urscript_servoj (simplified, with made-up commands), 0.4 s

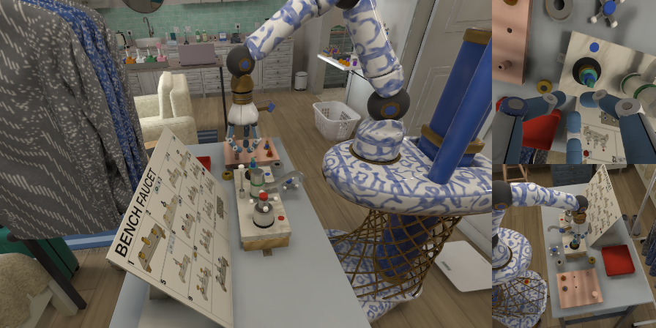R joints 16 23 32 104 -15 57 -63, 494 70 156, 0 0 -100, 10 100 0, 20, tips 0 -20 145, 15 8 144, -15 9 145. Torso joints 519. Base. Camera 446 729 536, 6 -83 -56, -100 -4 -4
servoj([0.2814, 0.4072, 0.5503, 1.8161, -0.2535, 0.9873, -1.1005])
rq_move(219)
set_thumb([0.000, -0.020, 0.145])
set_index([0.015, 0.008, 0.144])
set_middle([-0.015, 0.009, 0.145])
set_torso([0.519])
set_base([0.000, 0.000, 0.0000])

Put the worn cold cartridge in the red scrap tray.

servoj([0.2059, 0.3974, 0.4965, 1.9277, -0.2382, 0.8792, -0.8081])
rq_move(201)
set_thumb([0.000, -0.023, 0.146])
set_index([0.020, 0.011, 0.146])
set_middle([-0.020, 0.011, 0.147])
set_base([0.000, 0.000, 0.0001])
